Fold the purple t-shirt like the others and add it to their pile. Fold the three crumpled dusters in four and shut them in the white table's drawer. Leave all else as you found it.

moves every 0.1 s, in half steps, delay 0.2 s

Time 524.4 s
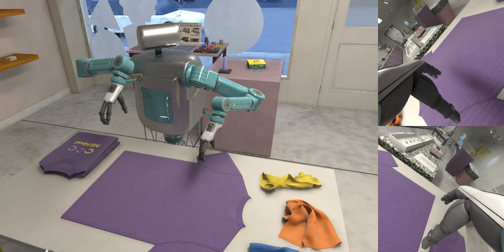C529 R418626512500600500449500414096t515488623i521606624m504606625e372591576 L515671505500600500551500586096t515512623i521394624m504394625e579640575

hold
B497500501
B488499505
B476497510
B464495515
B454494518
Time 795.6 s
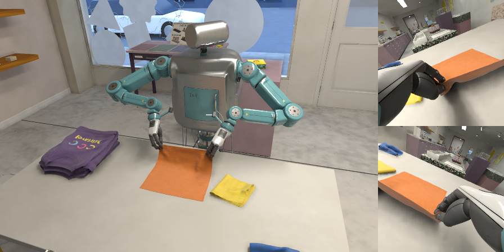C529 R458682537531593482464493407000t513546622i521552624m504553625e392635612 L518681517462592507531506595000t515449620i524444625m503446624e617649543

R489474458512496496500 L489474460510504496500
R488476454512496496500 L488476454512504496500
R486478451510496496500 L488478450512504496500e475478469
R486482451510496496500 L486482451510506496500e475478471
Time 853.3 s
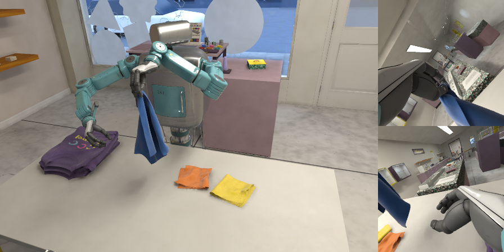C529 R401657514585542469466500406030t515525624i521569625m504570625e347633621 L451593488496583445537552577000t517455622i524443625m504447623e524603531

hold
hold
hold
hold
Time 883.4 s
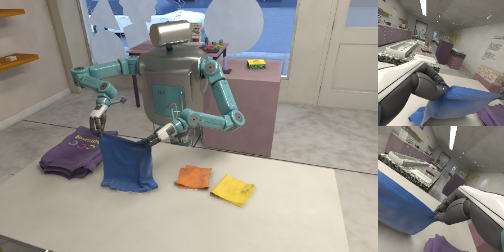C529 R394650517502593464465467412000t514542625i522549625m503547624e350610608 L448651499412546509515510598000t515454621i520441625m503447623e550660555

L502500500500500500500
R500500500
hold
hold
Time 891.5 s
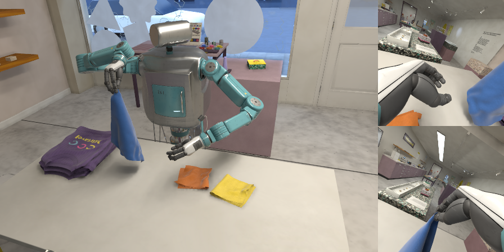C529 R422596512505586449461454420000t514542625i522549625m503547624e367589590 L476661493413541529532500595030t515475625i521431625m504431626e573644557

hold
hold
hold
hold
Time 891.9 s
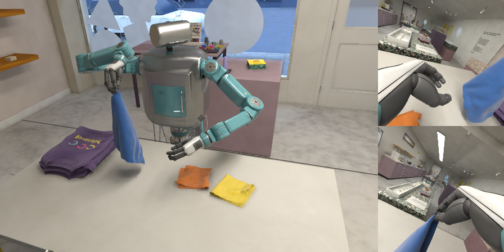C529 R422596512505586449461454420000t514542625i522549625m503547624e367589590 L476661493413541529532500595030t515475625i521431625m504431626e573644557

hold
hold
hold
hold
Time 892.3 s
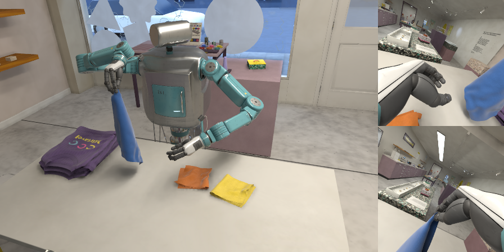C529 R422596512505586449461454420000t514542625i522549625m503547624e367589591 L476661493413541529532500595030t515475625i521431625m504431626e573644557

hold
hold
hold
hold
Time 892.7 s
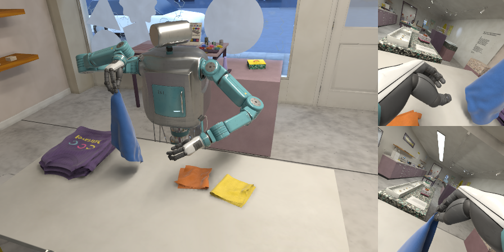C529 R422596512505586449461454420000t514542625i522549625m503547624e367589591 L476661493413541529532500595030t515475625i521431625m504431626e573644557

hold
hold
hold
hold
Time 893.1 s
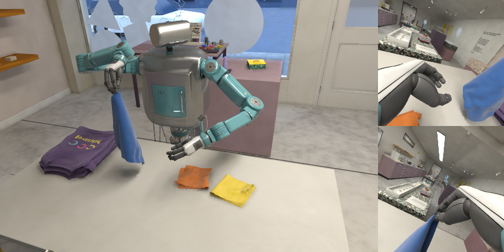C529 R422596512505586449461454420000t514542625i522549625m503547624e367589590 L476661493413541529532500595030t515475625i521431625m504431626e573644557

R500500500506500512500
R500498498509500522500
R502498498511500526500
R500500498511500526500
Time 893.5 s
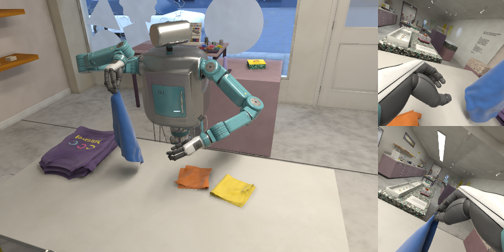C529 R421597512502587450462454419000t514542625i522549625m503547624e368588590 L476661493413541529532500595030t515475625i521431625m504431626e573644557

R500500498511500526500
R500498498511502528500
R502498498511500528500
R502498498511500526500e528472495
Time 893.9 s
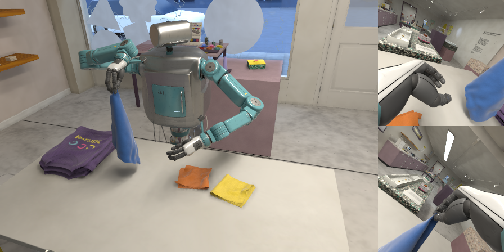C529 R421596512485589457471455416000t514542625i522549625m503547624e373584588 L476661493413541529532500595030t515475625i521431625m504431626e573644557

R500502498513502526500
R500500498511500528500
R502500498511500526500
R500500498511500526500
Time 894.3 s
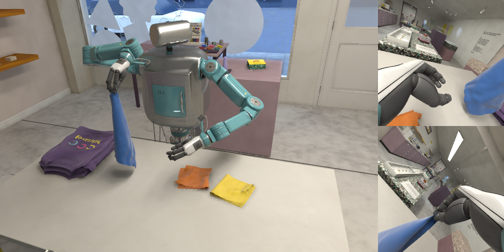C529 R420596512467588465479457412000t514542625i522549625m503547625e379579587 L476661493413541529532500595030t515475625i521431625m504431626e573644557

R500502498511500526500
R500500498511500526500
R502502498511502528500
R502502498511502528500
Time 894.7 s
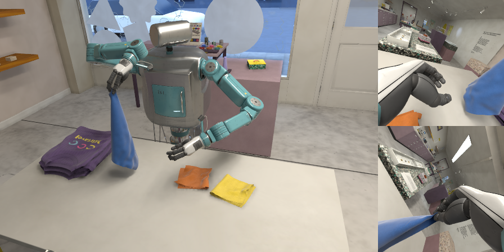C529 R420596511450582472488462409000t515543625i522549625m503547625e385576585 L476661493413541529532500595030t515475625i521431625m504431626e573644557

R500502498511502526500
R500500498511502526500
R500502498511504526500
R500502498511504528500e534490495
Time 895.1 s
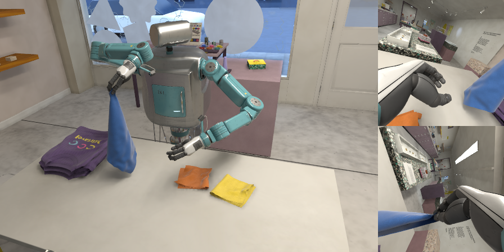C529 R419596511434572480493468406000t515543624i522550625m503548625e391574583 L476661493413541529532500595030t515475625i521431625m504431626e573644557

R500502498511504528500
R500502498511504526500
R500504498511504526500
R498504498511504526500
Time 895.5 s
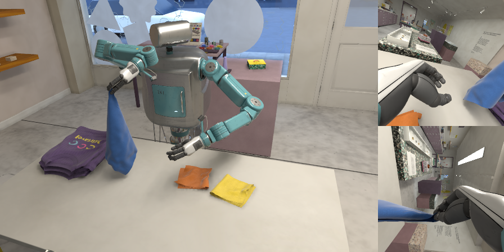C529 R418596511420558488497475403000t515543624i522550625m503548625e398572582 L476661493413541529532500595030t515475625i521431625m504431626e573644557

R498502498511504526500e522516487
R498502500511504528500e521524483
R498504498511506528500e518524487
R500504498511504526500e519526485
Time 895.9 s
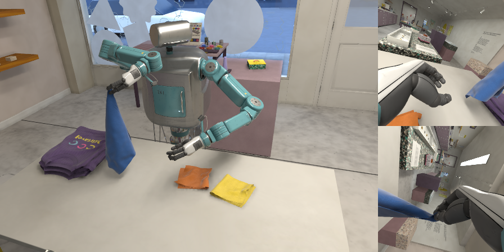C529 R418596511409540495498484401000t515543624i522550625m503548625e404575579 L476661493413541529532500595030t515475625i521431625m504431626e573643557

R498504498513504526500
R498504500511504526500e514526486
R498504500511504528500
R498506498511504526500e510524490
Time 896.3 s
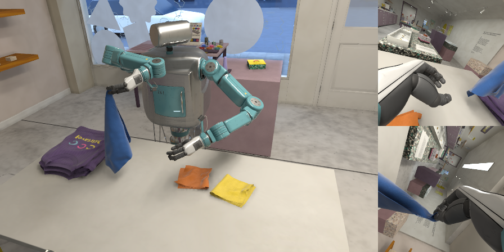C529 R417596511402521501497492400000t515543624i522550625m503548625e408580577 L476661493413541529532500595030t515475625i521431625m504431626e573644557

R498502498505504516500
R500502500502502506500
hold
R500500500
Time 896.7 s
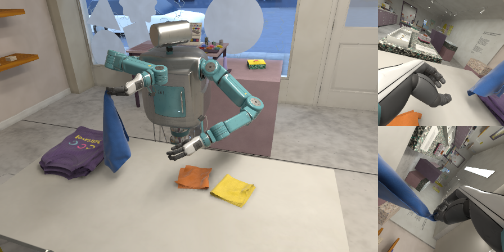C529 R417596511400507505495497400000t514543624i522550625m503548625e409583575 L476661493413541529532500595030t515475625i521431625m504431626e573644557

hold
hold
hold
hold
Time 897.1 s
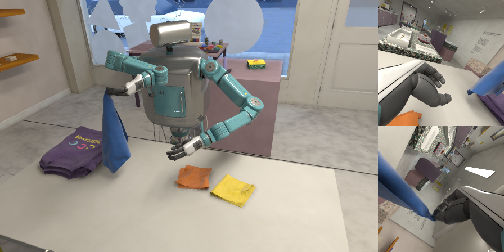C529 R417596511400506505495497400000t514543624i522550625m503548625e410583575 L476661493413541529532500595030t515475625i521431625m504431626e573644557

hold
hold
hold
hold
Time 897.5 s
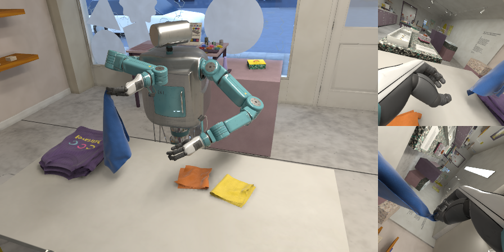C529 R417596511400506505495497400000t514543624i522550625m503548625e410583575 L476661493413541529532500595030t515475625i521431625m504431626e573644557

hold
hold
hold
hold
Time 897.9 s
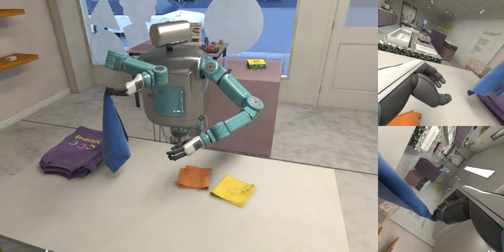C529 R417596511400506505495497400000t514543624i522550625m503548625e410583575 L476661493413541529532500595030t515475625i521431625m504431626e573644557

hold
hold
hold
hold
hold
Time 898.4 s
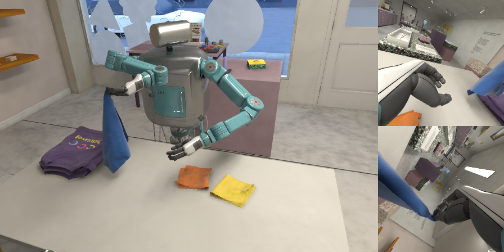C529 R417596511400506505495497400000t514543624i522550625m503548625e410583575 L476661493413541529532500595030t515475625i521431625m504431626e573644557

hold
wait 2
L480496513500490502500
L459494527502480504500
L455492532502480506500
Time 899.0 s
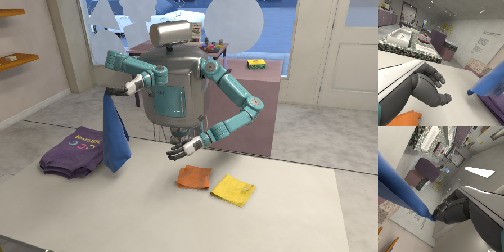C529 R417596511400506505495497400000t514543624i522550625m503548625e410583575 L476661493413541528531500595030t515475625i521431625m504431626e573644557

L459490533500484506500e496512504
L459490531500486506500i500501500e479554519
L455492530502482508500
L451490532502476508500t500499500m500501500
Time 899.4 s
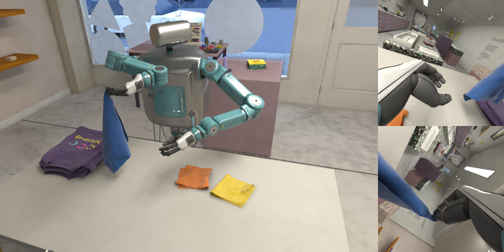C529 R417596511400506505495497400000t514543624i522550625m503548625e410583575 L465659501408537516517501599030t515475625i521431625m504431626e573645558

L451490532500474506500
L453490530500476508500t500498500
L455490526500480508500t500499500
L457492525500484508500
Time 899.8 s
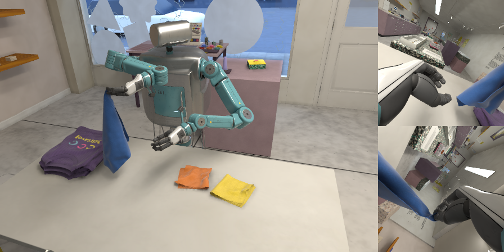C529 R417596511400506505495497400000t514543624i522550625m503548625e410583575 L456657506405532502502500600028t515475625i521432625m504432626e564661565

L459494525500488510500
L459494525498488510500i500501500e441536534
L459494523498488510500e441532534
L461496523500488510500m500501500e439530540
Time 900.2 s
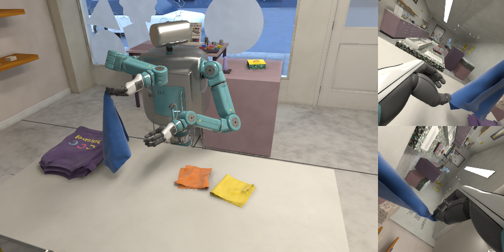C529 R417596511400506505495497400000t514543624i522550625m503548625e410583575 L446655512404525490490500599027t515474625i521432625m504432626e546675575

L463494523500490510500
L465494521498490508500e449518532
L467498515498492504500e461510519
L472500511500494502500e470504507
